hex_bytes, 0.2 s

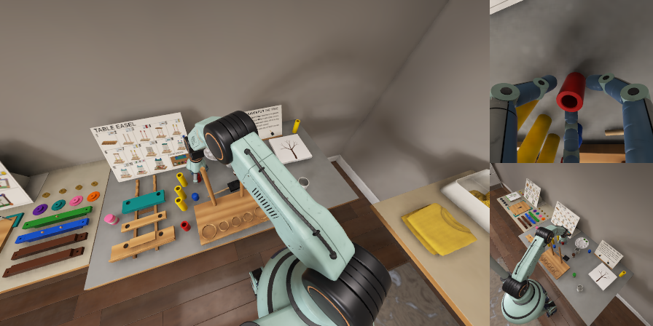R -256 741 480, -18 98 -1, 87 16 -47, 42, tips 0 -29 146, 25 14 146, -25 14 146. Base. Head -17 53. Camera 1562, 0 79 61, 100 0 0

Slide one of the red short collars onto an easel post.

800800800800800800C1280082B8007DA7EC80081C7EE800800800800800800
